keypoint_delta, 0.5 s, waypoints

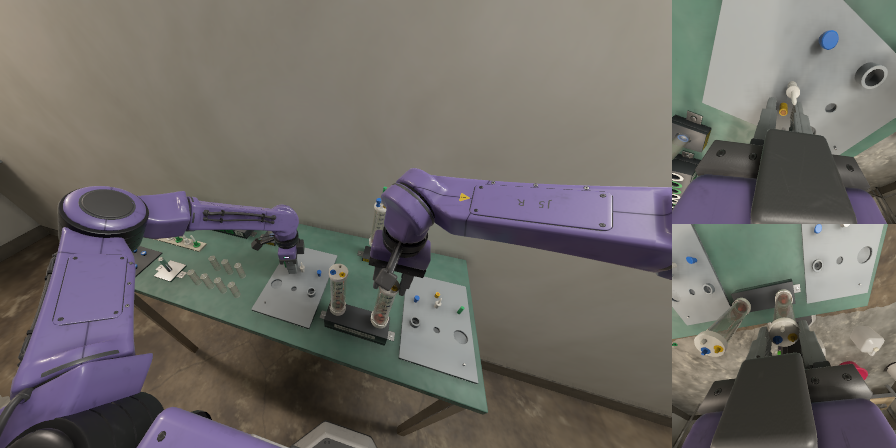R 110 401 254, 0 100 0, 96 0 -30, 41. L -144 612 453, 0 100 0, 5 0 -100, 23. Base. Camera 644, 0 68 73, 100 0 0

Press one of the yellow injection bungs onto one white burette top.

R499500500488500505516499496 L500500500499499522501500477 B500500500
